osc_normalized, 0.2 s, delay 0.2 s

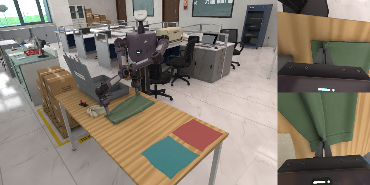R 582 -348 834, 35 26 -90, 72 54 44, 5. L 235 -83 835, 10 8 -99, 79 60 13, 6. Base. Camera 1911 -95 1674, -90 2 -44, 4 100 -5

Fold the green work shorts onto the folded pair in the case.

[-0.024, -0.022, 0.044, -0.027, 0.046, 0.002, 0.21, -0.005, -0.003, 0.016, -0.009, 0.009, -0.001, 0.18, 0.000, 0.000, 0.000]
